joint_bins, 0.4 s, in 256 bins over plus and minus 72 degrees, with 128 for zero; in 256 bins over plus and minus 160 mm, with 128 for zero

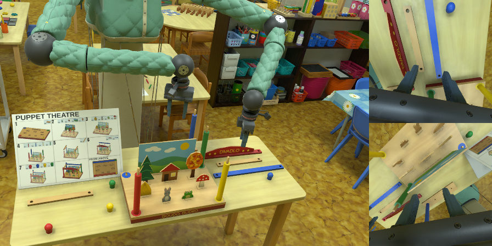R joints 71 24 -85 100 -109 90 102, 721 54 325, 1 -1 -100, -44 -90 0, 50. L joints 68 54 -96 94 74 -67 -71, 760 376 175, 0 0 -100, 91 -42 0, 50. Torso joints 911. Camera 1790 -391 1006, -77 35 -53, 35 93 11

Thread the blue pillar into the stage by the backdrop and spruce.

129 120 121 134 127 126 94 116 118 132 128 125 123 138 156 116 128
